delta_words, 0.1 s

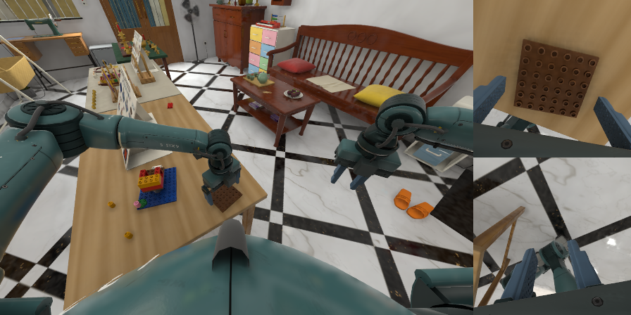R 299 362 256, 0 100 -1, 91 0 -43, 39. L -43 469 296, 1 100 0, 71 0 70, 110. Base. Head -1 46. Camera 507, 0 72 69, 100 0 0

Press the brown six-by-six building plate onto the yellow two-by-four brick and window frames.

R right 0 L left 2 down 19 away 3 B500500500
